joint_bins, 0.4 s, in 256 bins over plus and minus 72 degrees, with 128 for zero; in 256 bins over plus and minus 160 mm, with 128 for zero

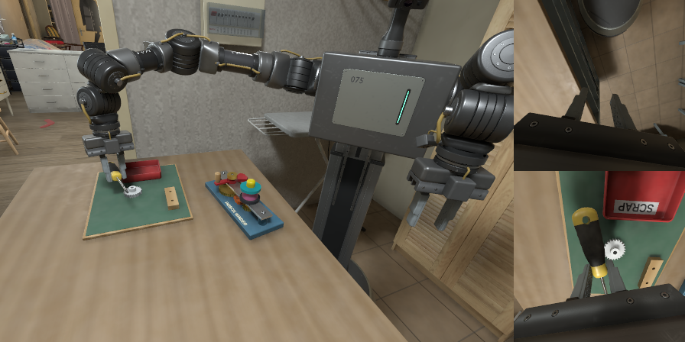R joints 106 54 -128 54 -71 28 27, 547 -615 81, 6 10 -99, -90 44 -1, 26. L joints 127 17 -124 115 -56 23 20, 471 145 172, 0 0 -100, -26 96 0, 42. Torso joints 707. Base. Camera 970 -20 462, -82 -33 -47, -41 91 8

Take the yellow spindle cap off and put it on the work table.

137 148 138 165 140 130 88 0 128 128 128 128 128 128 128 97 128 128 128 128
